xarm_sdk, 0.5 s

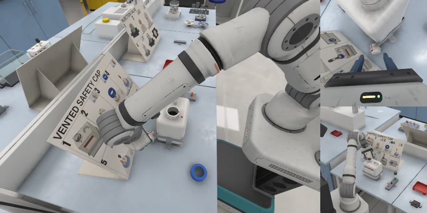R 529 346 95, 3 -47 -88, -88 41 -24, 57. Base. Camera 344 571 582, 30 -58 -76, -89 -46 0
arm.set_servo_cartesian([528.5, 345.7, 95.0, -164.5, -23.6, -121.3])
arm.set_gripper_position(444)
base.move(0.0, 0.0, 0.0)

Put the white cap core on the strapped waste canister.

arm.set_servo_cartesian([528.5, 339.1, 68.3, -164.3, -23.1, -120.3])
arm.set_gripper_position(448)
base.move(0.1, 0.0, 0.0)
